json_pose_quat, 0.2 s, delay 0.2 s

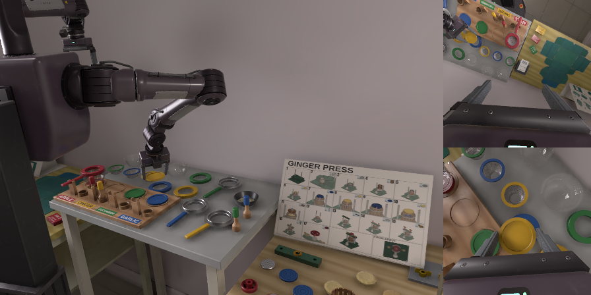R 443 -147 77, 34 27 -90, 63 -78 0, 79. L 567 184 496, 0 0 -100, 0 100 0, 110. Base. Camera -748 -776 636, 91 26 -33, 25 -97 -7
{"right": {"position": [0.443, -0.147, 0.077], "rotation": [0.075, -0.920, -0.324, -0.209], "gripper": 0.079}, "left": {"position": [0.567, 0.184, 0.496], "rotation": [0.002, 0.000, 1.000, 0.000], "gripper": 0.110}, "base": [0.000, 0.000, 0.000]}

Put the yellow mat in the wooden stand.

{"right": {"position": [0.426, -0.059, 0.072], "rotation": [0.105, -0.862, -0.456, -0.195], "gripper": 0.066}, "left": {"position": [0.567, 0.185, 0.496]}}
